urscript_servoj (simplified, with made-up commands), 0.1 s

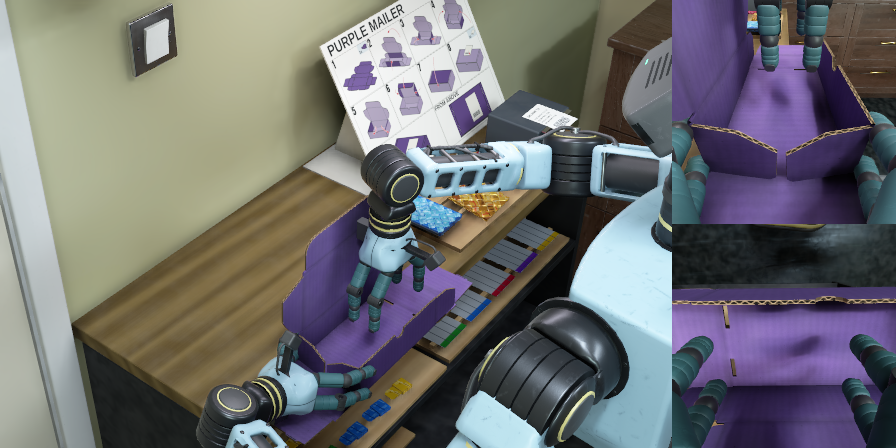R joints 69 10 -71 87 68 -103 -24, 451 20 871, 0 0 -100, -9 100 0, 96, tips 19 -57 132, 19 54 132, -19 53 133, -19 -53 132. L joints 6 35 -9 94 106 -77 9, 445 146 830, 9 -95 -30, -100 -9 0, 112, tips 19 62 131, 19 -67 130, -19 -65 131, -19 62 132. Torso joints 632. Base. Camera -275 907 1879, 54 -58 -61, -73 -69 1
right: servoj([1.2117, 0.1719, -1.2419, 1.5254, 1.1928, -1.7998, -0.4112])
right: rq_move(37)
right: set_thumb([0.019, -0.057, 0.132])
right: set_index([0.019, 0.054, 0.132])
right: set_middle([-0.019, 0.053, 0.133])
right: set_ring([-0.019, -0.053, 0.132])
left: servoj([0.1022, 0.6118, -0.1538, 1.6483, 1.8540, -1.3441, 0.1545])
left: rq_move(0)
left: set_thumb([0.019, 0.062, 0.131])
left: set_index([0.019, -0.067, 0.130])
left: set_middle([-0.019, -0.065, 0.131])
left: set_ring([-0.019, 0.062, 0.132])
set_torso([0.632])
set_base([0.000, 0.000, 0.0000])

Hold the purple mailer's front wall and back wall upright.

right: servoj([1.2563, 0.2098, -1.2398, 1.5540, 1.2590, -1.7894, -0.4059])
right: rq_move(71)
right: set_thumb([0.019, -0.047, 0.131])
right: set_index([0.019, 0.046, 0.131])
right: set_middle([-0.019, 0.046, 0.131])
right: set_ring([-0.019, -0.045, 0.131])
left: servoj([0.1047, 0.6091, -0.1586, 1.6440, 1.8523, -1.3449, 0.1578])
left: rq_move(32)
left: set_thumb([0.019, 0.043, 0.135])
left: set_index([0.019, -0.043, 0.136])
left: set_middle([-0.019, -0.021, 0.136])
left: set_ring([-0.019, 0.021, 0.136])
set_torso([0.631])
set_base([0.000, 0.000, 0.0001])
